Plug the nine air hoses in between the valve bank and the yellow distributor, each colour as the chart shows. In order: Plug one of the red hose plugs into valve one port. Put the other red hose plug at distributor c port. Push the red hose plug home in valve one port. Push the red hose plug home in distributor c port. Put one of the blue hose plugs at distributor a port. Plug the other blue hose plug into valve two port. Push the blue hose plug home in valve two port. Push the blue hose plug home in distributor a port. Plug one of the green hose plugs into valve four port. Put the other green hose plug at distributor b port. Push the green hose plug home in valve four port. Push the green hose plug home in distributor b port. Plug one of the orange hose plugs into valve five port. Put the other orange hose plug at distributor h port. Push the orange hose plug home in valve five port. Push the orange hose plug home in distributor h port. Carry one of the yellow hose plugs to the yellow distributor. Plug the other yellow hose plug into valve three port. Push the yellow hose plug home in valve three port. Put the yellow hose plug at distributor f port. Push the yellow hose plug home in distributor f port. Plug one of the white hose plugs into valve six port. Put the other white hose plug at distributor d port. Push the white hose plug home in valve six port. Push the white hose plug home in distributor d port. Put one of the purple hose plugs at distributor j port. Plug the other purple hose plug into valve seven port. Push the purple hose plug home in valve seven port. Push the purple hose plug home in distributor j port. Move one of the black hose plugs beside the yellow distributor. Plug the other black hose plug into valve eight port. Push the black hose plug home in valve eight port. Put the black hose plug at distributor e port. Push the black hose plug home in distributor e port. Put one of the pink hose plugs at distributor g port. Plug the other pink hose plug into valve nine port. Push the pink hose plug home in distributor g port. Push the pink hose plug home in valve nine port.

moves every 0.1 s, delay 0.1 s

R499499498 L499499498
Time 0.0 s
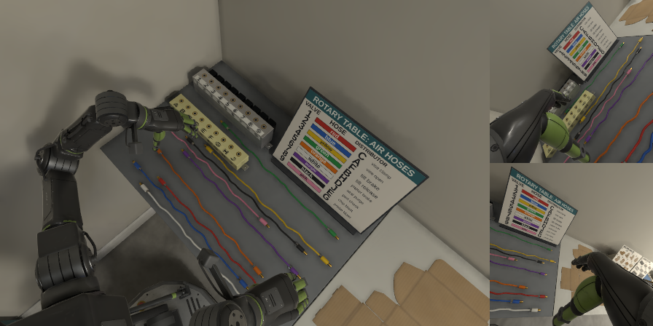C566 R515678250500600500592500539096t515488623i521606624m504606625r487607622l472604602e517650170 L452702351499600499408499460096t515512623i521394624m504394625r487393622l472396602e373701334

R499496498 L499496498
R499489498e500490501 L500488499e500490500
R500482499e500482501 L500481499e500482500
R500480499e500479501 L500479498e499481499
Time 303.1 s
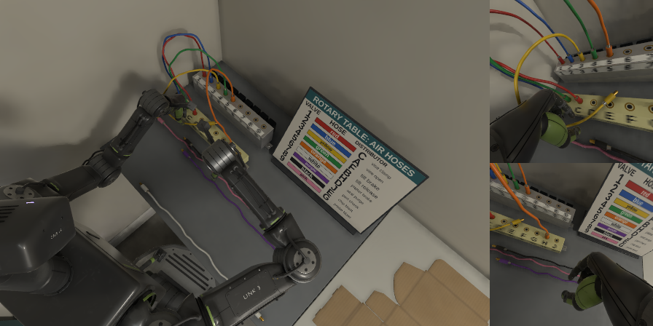C566 R484724334456589490577543547012t515528625i515566626m506544574r490540566l478539559e531688267 L447744396507599487489488401009t515470624i516437626m507456574r490460566l479461559e388736342

R499500499
hold
hold
L498505501500505501500t500498500i500503499
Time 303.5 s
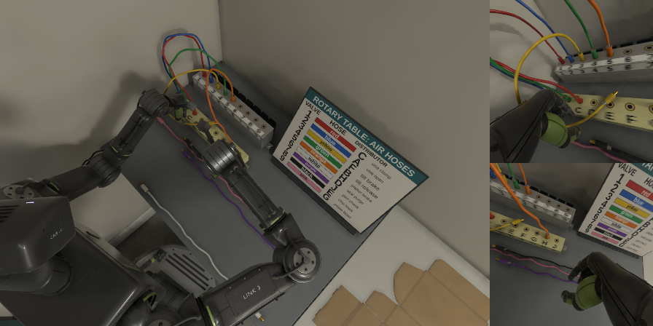C566 R484724334456589490577543547012t515528625i515566626m506544574r490540566l478539559e530688267 L447744396507599487489488401009t515470624i516437626m507456574r490460566l479461559e388736342

L497512502500509501500t501493499i501509498m500500499r500500499l500500499
L498515501500506500500t500498500i500503499m499500500r500500501l499500500
L499514500t500493498i501507498m500500498r500500499l500500499
L499510500t499502501i499496501m500500501r500500501l500500501
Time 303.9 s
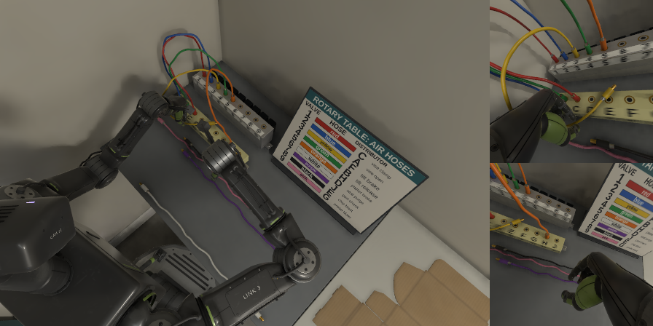C566 R484724334456589490577543547012t515528625i515566626m506544574r490540566l478539559e531688267 L446750397506599486481488403002t515466623i516443624m506456573r490460566l478461559e385738341

L499506499t500499501i500500501
L500503499
L500501499t500496501i500503501
Lt500495500i500503500
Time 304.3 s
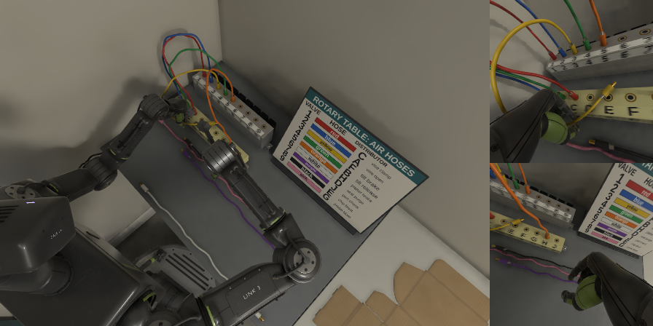C566 R484724334456589490577543547012t515528625i515566626m506544574r490540566l478539559e531688267 L446752397506599487481488403000t515465625i516442625m506456574r490460566l479461560e385738340

Lt500495500i501504500
Lt500494500i501506500
Lt500494500
L499497499t500491499i501507499
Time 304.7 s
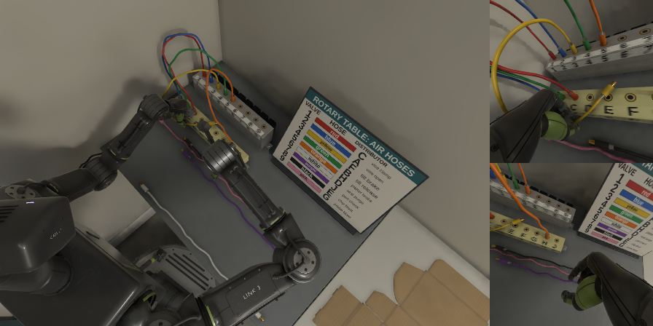C566 R484724334456589490577543547012t515528625i515566626m506544574r490540566l478539559e531688267 L446752397506599487481488403000t515463626i516445627m506456574r490460566l479461560e385739340

L499496499t500490499i501508498
Lt500490497i501509498r500500499
L500498499t501484494i502516494m500500497r500500497l500500498
Lt502476491i504524490l501500497
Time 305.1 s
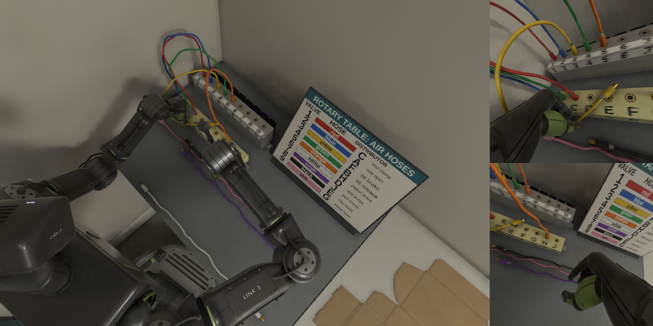C566 R484724334456589490577543547012t515528625i515566626m506544574r490540566l478539559e531688267 L446752397506599487481488403000t515462626i516445627m506456574r490460565l479461559e385738340

Lt502475491i505525490m500500497r500500497
Lm500500497r500500497l501499497
L498497498501501499500m500500497r500500497
R498498499 L495491495502504498500m500500497r500500497l500500498
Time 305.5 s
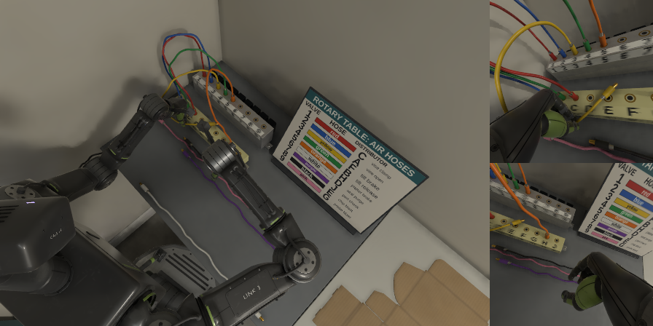C566 R484724334456589490577543547012t515528625i515566626m506544574r490540566l478539559e531688267 L446752397506599487481488403000t515462626i516446626m506456570r490460562l479460556e385738340

R497498499499499500500 L492485491504507496500m500500497r500500497l500500498
R496498499 L490479486507511494500m500500497l500500498
R496498499499499500500 L489476484508513493500m500500497r500499497l500499498
R496498499499499500500 L491477483508514494500m500500497l500499498
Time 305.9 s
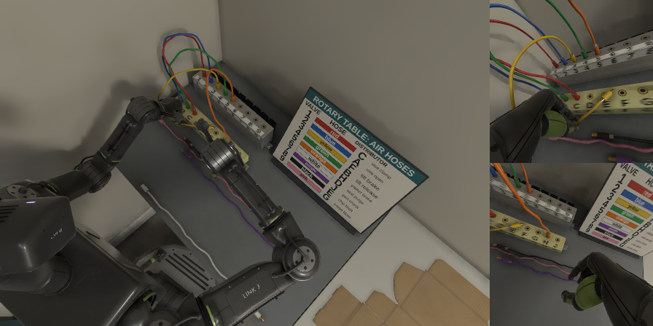C566 R483723334456589488576544547012t515528625i515566626m506544574r490540566l478539559e530688268 L442743393513599495465500406000t515462626i516446626m506456566r490460558l479460553e377741338

R497498499499499500500 L494481482507515495500
R497498499498499501500e500493502 L496483481507516495500m500499498r499499499l500499499
R496498499498499501500e501490501 L497484481507516495500l500499499
R496498499499498500500e500491502 L497484482506516495500r500499499
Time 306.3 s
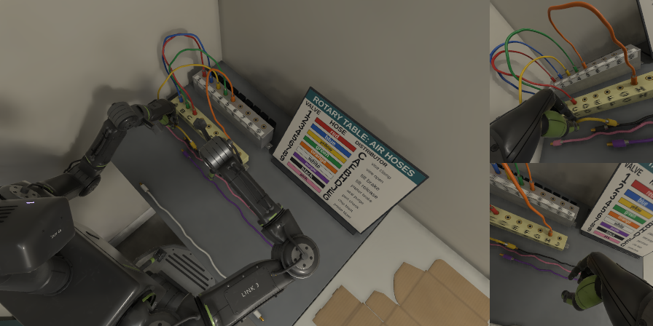C566 R482723333456588485575546547012t515528625i515566626m506544574r490540566l478539559e530685269 L441736385520598503445514418000t515462626i516446626m506455563r490459557l478458551e368743336

R496498498499498500500e499493503 L497484482506516495500r500498499
R497498498e500496501 L497485481507515495500
R497498499499499501500 L498485481507515495500
R496498499 L499485483507515495500
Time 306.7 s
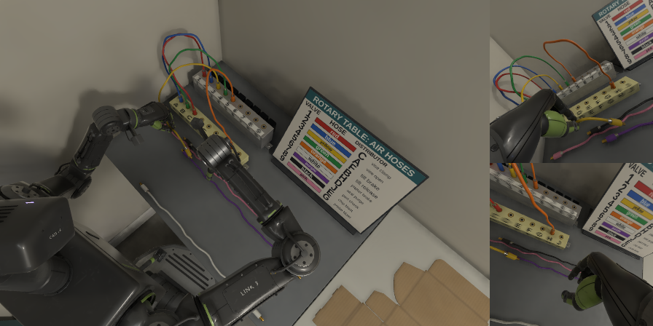C566 R480723333456588482574547548012t515528625i515566626m506544574r490540566l478539559e529683270 L440729378529596508428527435000t515462626i516446626m506455563r490457556l478458551e361743334

R496498499498499501500 L500486484507515495500
R496498499 L501487485507515493500
R497498499499498500500 L503489487507515492500
R497498498499498500500 L505490489507514492500
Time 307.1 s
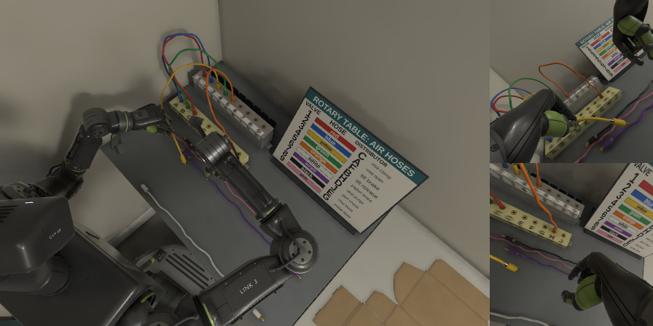C566 R479722333455587480573548548012t515528625i515566626m506544574r490540566l478539559e529683271 L441724372538592511420539454000t515462626i516446626m506455563r490457556l478458551e357743333

R496498498499499501500 L506492490507514492500
R496498499499499501500 L508492490507514491500
R497498499499499500500 L508493491506513490500e499504493
R497498499499499500500e499496502 L508493492506513490500
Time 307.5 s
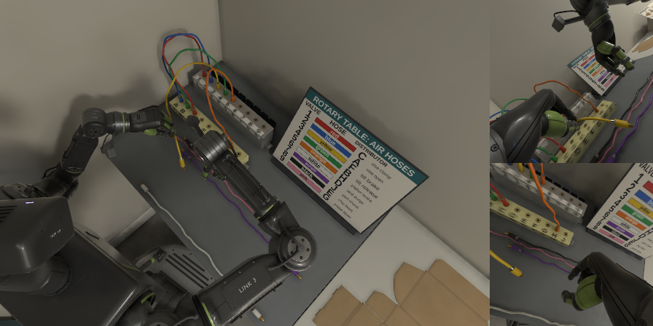C566 R477722333455586477571550549012t515528625i515566626m506544574r490540566l478539559e528683272 L445720368554584511419555480000t516462626i516446626m506455563r490457556l478458551e353744330

R496498498499499501500e500492501 L509493492507513490500
R496498498498498501500e500491501 L509494492507513490500
R497498498e499494502 L509494492507513491500
R497497499499499500500e499494502 L510493493507513490500
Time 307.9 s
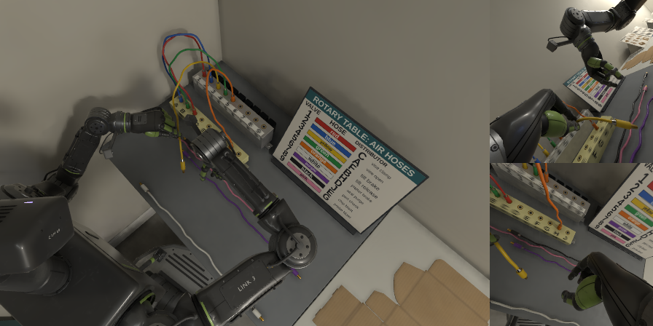C566 R475721333455586474570552549012t515528625i515566626m506544574r490540566l478539559e527679273 L450717365567574507426567503000t516462626i516446626m506455563r490457556l478458551e354744329

R497499499499499500500e498498503 L510494493507513490500e507504503
R496498499499499501500 L509494493507513491500e512502502
R496497499499499501500 L509493493507513491500e516501502
R497499498499499500500 L510494492507513490500
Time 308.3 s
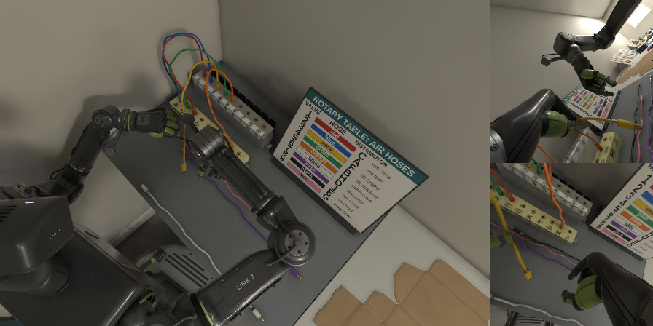C566 R474721333455585472569553549012t515528625i515566626m506544574r490540566l478539559e527679275 L455714362578562500439576524000t516462626i516446626m506455563r490457556l478458551e359745330

R497498498499498500500 L510494493507513490500
R496498498498498501500 L510493493507513490500
R496498499 L510493493507513491500
R497498499499499500500 L510493493507513491500
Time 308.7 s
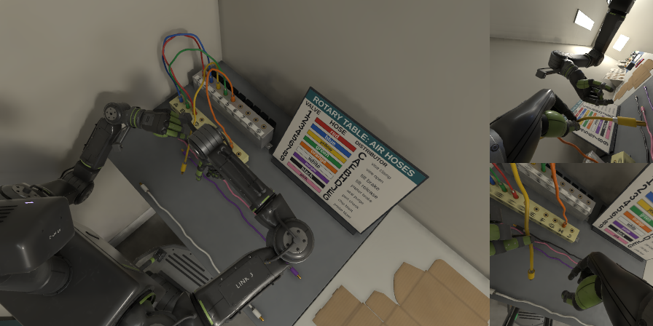C566 R472720332455584469567555550012t515528625i515566626m506544574r490540566l478539559e526679276 L459711359586550489458580543000t516462626i516446626m506455563r490457556l478458551e367745332

R497498499499499500500 L510493493507513491500
R497498498499499501500 L508495494506510493500
L505496495504507495500
R499499499
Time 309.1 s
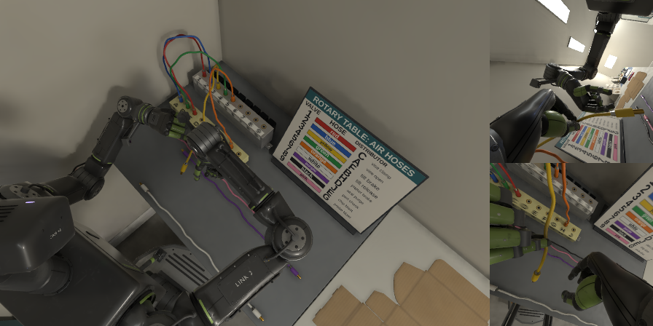C566 R471720332455583467566556550012t515528625i515566626m506544574r490540566l478539559e525678277 L463709356589542480475579556000t516462626i516446626m506455563r490457556l478458551e374744334

R499499499
L500499499
hold
hold
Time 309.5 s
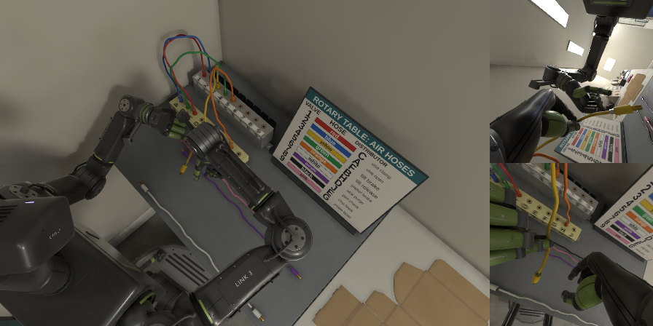C566 R471720332455583467566556550012t515528625i515566626m506544574r490540566l478539559e525678277 L463709356589542479476579556000t516462626i516446626m506455563r490457556l478458551e375744335

hold
L500499499
R500499498
hold
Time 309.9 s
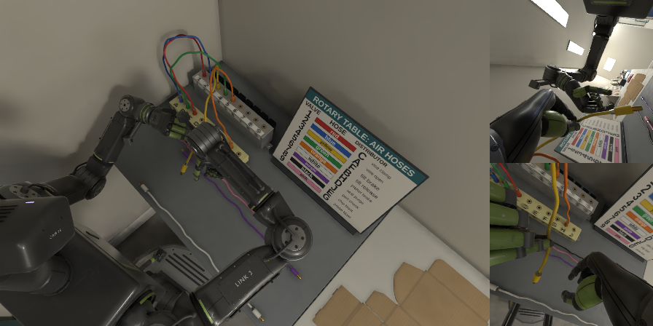C566 R471720332455583467566556550012t515528625i515566626m506544574r490540566l478539559e525678277 L463709356589542479476579556000t516462626i516446626m506455563r490457556l478458551e375744335

L500499498
hold
hold
L500499499
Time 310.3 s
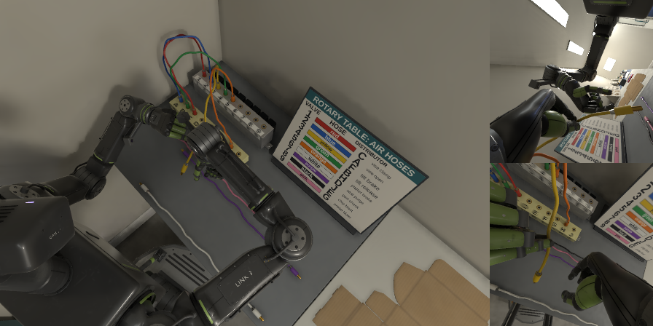C566 R471720332455583467566556550012t515528625i515566626m506544574r490540566l478539559e525679277 L463709356589542479476579556000t516462626i516446626m506455563r490457556l478458551e375744334

Rt500501500
R498500500500502501500
R494501502501504504500
R490503503502507506500
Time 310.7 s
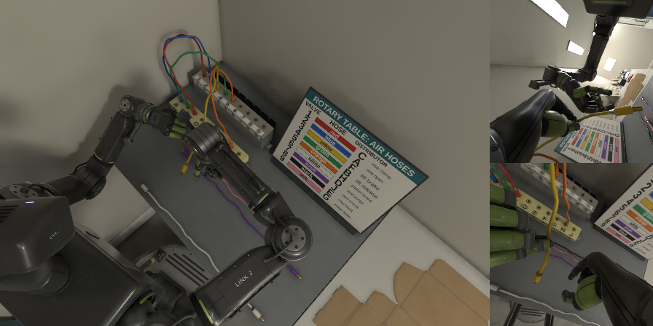C566 R470720333451582469566558548011t515528625i515566626m506544574r490540566l478539559e525679277 L464709356589542479476579556000t516462626i516446626m506455563r490457556l478458551e375744334

R488505504502509508500
R487505505503510509500
R487505505503511509500
R488505504503509508500
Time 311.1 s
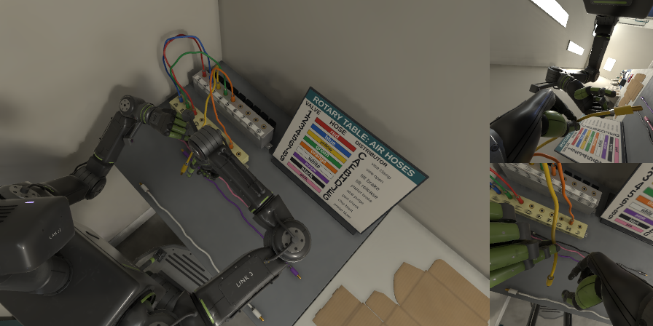C566 R464723336437575480565564540011t515528625i515566626m506544574r490540566l478539559e525685276 L464709356589542479476579556000t516462626i516446626m506455563r490457556l478458551e375744334

R491503503502507506500
R492502504501504503500
R492502507501502501500
R492501509
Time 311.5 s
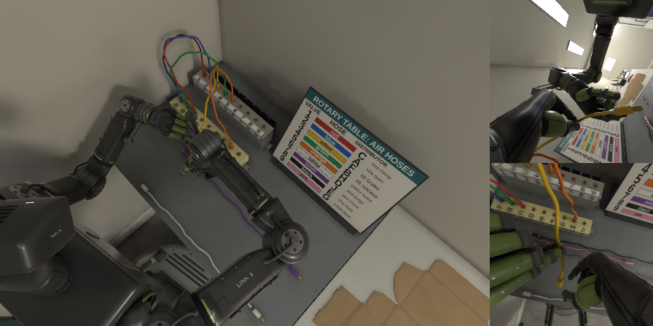C566 R460724338432572486564567537011t515528625i515566626m506544574r490540566l478539559e525687276 L464709356589542479476579556000t516462626i516446626m506455563r490457556l478458551e375744334

R494500507
R496500504
hold
hold
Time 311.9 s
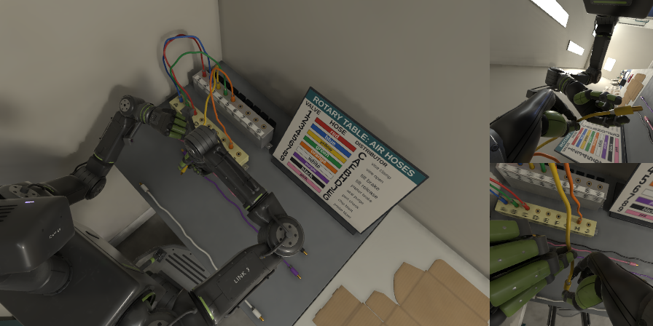C566 R458725341432572487564567537011t515528625i515566626m506544574r490540566l478539559e522687279 L463709356589542479476579556000t516462626i516446626m506455563r490457556l478458551e375744334

hold
R499500499
R497500500t500506500i500494500
R497500500
Rt500506500i500494500
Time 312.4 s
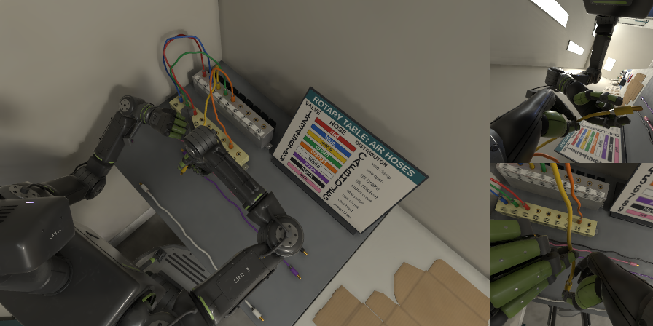C566 R457725341432572487564567537007t515531625i515563626m506544574r490540566l478539559e522688280 L464709356589542479476579556000t516462626i516446626m506455563r490457556l478458551e375744334

Rt500506500i500494500
Rt500504499i500496499
Rt501509497i502491497m500500498r500501498l501500499
Rt502514494i503486494m500500497r500500497l501501497
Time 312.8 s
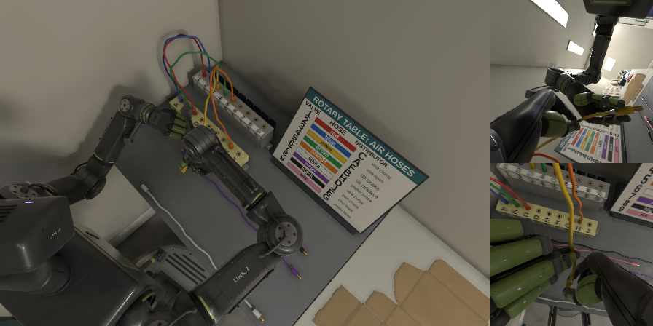C566 R457725341432572487564567537002t515534625i515560626m506544574r490540566l478539559e522688280 L463709356589542479476579556000t516462626i516446626m506455563r490457556l478458551e375744334

Rt502516494i503484494m500500497r500500497
Rt501517494i502484494m500500497r500500497l501500497
Rt502517494i502484494m500500497r500500497l501500498
Rm500500497r500500497l500500498
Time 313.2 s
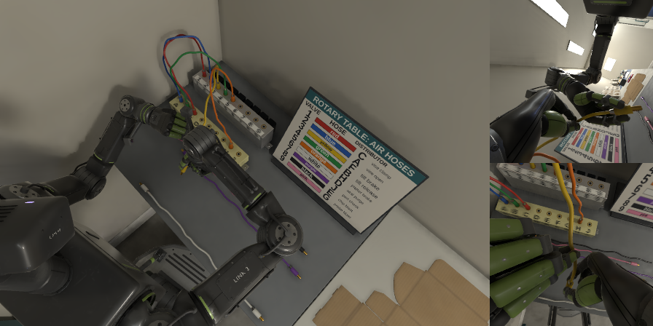C566 R457725341432572487564567537001t515535624i516559625m506544571r490540563l479540556e522688280 L463709356589542479476579556000t516462626i516446626m506455563r490457556l478458551e375744334

Ri503483494m500500497r500500497l500500498
Rt503518494m500500497r500500497l500500498
Rm500500497l500501498
Rm500500497r500501498l500501498
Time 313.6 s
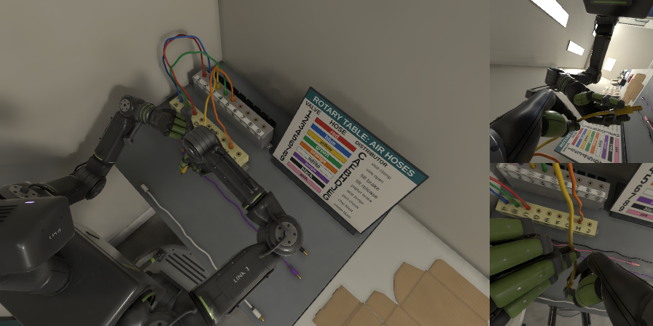C566 R457725341432572487564567537001t515535624i516559626m506544567r490540559l479540553e522688280 L464709356589542479476579556000t516462626i516446626m506455563r490457556l478458551e375744334

hold
Rm500500497r500501498l500501499
Rt502513496i502487495m500500498r500501499
Rt501504499i501495499m500500501r500500501
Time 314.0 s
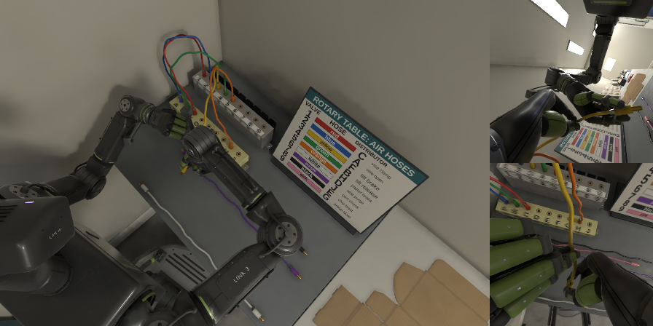C566 R457725341432572487564567537001t515536624i516559626m507544564r490541557l478541552e522688280 L464709356589542479476579556000t516462626i516446626m506455563r490457556l478458551e375744334

Rt500499500i500501500l500499501
Rt500497500i500503500r500499501
Rt500495500i499505500
hold
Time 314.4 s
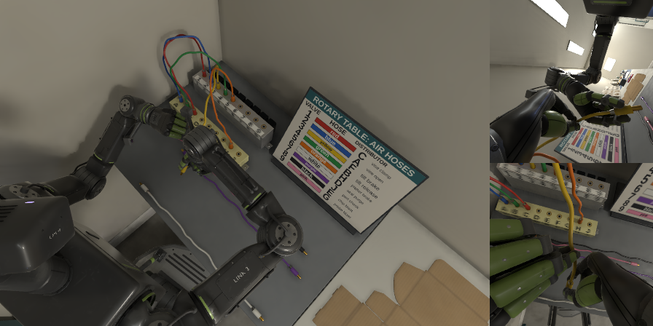C566 R457725341432572487564567537005t515533625i516561626m507544565r491540558l478540552e522688280 L463709356589542479476579556000t516462626i516446626m506455563r490457556l478458551e375744334

Rm500500502r500500502l501500502
Rm500498504l500500503
Ri500500499m500498504r500501504l500499503
Ri500499499m500498504r500500504l500500503
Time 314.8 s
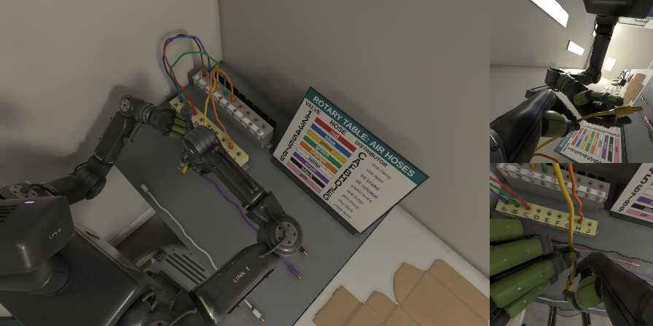C566 R457725341432572487564567537009t515530625i515565626m507543568r491540560l478540555e522688280 L463709356589542479476579556000t516462626i516446626m506455563r490457556l478458551e375744334

Rm500500502r500500504l500500503
R501499498m500500502
R501499497m500500502r500500502l500500502
Rl501499502
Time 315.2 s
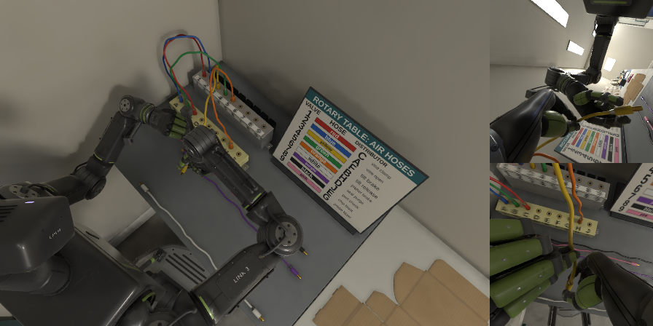C566 R457725341432572487564567537008t515530625i515564625m507542571r491540564l478540558e522688279 L463709356589542479476579556000t516462626i516446626m506455563r490457556l478458551e375744334

Rm500501502
Rt500506500i500496500m499502502
hold
Ri500496500
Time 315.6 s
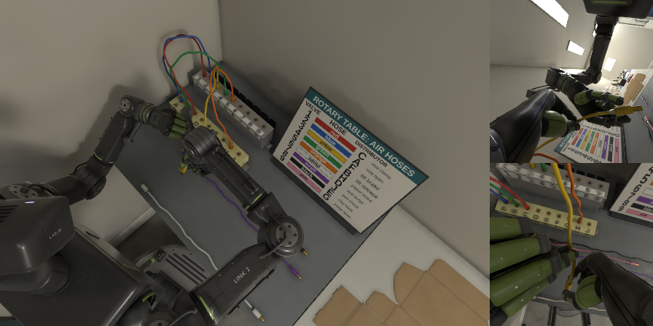C566 R457725341432572487564567537005t515532625i516562625m506543573r491540566l479539560e522688279 L463709356589542479476579556000t516462626i516446626m506455563r490457556l478458551e375744334

Rt500505500i500496500
Rt501506498i501495498l500500499
Rt501512496i502489496m500500497r499500498l500500498
Rt502517493i503484493r499500497l501500497
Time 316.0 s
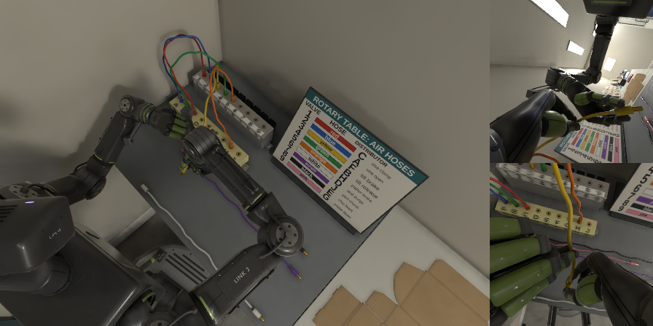C566 R457725341432572487564567537002t515535625i516560625m506544574r491540565l479539559e522688279 L463709356589542479476579556000t516462626i516446626m506455563r490457556l478458551e375744334

R500498499m500500497
Rm500500497r500500497l501501497
Ri502485495m500500497r500500497
Rm500500497l500500498
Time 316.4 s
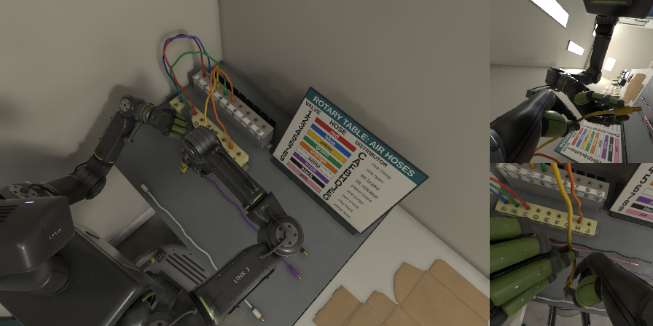C566 R457725341432572487564567537001t515536624i516559625m506544570r490540562l479540556e522688279 L464709356589542479476579556000t516462626i516446626m506455563r490457556l478458551e375744334

Rm500500497r500501497l500500498
hold
Ri503484494m500500497r500501497l500501498
hold
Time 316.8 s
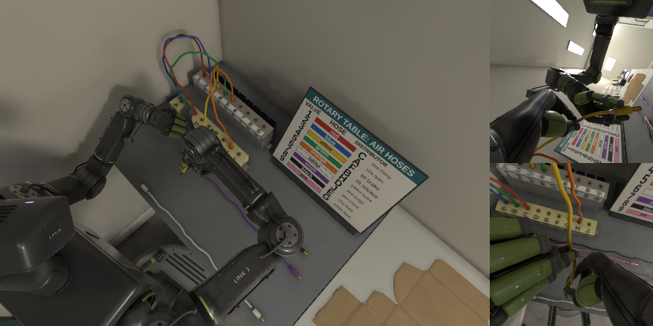C566 R457725341432572487564567537001t515536624i516560625m506544567r490541559l479540553e522688279 L464709356589542479476579556000t516462626i516446626m506455563r490457556l478458551e375744334

Rm500500497r500501498l500501498 Li504523490
Lt501483494i503515494m500501502r500501502l500501501
Lt499499498i500499499m500500506r500501503l501501503
Rm500501499r500501499l500501499 Lt498510498i498490499m500501510r500502508l501503506
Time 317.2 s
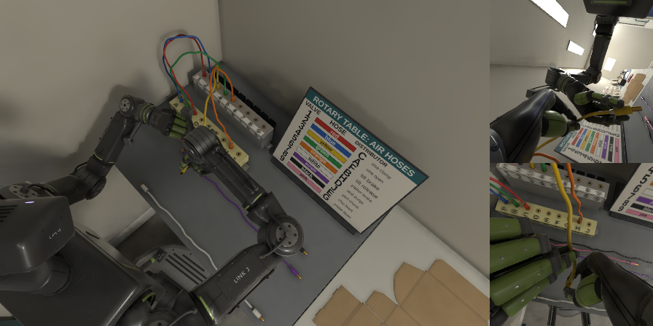C566 R457725341432572487564567537001t515536624i516560625m506544564r490542556l478541551e522688279 L464709356589542479476579556000t517461626i517444627m506456564r490457557l478459552e375744334

Lt498512498i498489498m500501509r500501505l501502507
Lt499512499i499489499m500501504
Lt500506500i500495500m500500502r500500502
Lt500501500r500500502l500500501
